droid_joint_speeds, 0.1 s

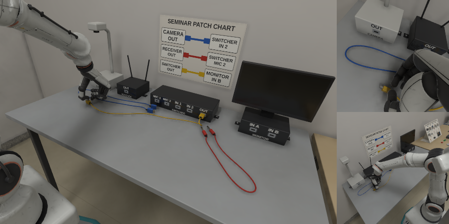R joints -26 4 114 -15 45 26, 520 265 20, -27 22 -94, 95 -7 -29, 0, tips 25 52 154, 26 81 157, 9 61 105, -14 57 93, -30 56 84. Torso joints 271. Base. Camera 41 -487 467, 73 45 -51, 56 -83 6

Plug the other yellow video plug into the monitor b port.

[0.02, 0.06, -0.03, 0.04, 0.02, -0.05, 1.00, 0.001, 0.009, 0.004, 0.000, 0.000, 0.000, 0.000, -0.002, 0.011, 0.000, 0.000, 0.000, 0.000, 0.000, 0.000, 0.000, 0.000, 0.000, 0.00]
